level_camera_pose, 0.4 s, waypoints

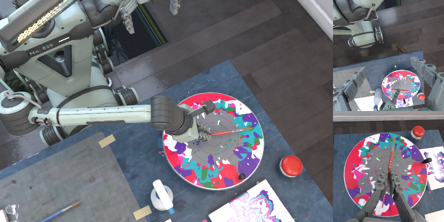R 109 868 275, 50 87 7, 15 0 -99, 5. L -38 707 540, 0 100 0, 88 0 47, 116. Camera 988, 0 93 37, 100 0 0
R527717319550587507515500401005 L491677385500600500588500547116

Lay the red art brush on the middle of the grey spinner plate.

R527719318550586507515500401003
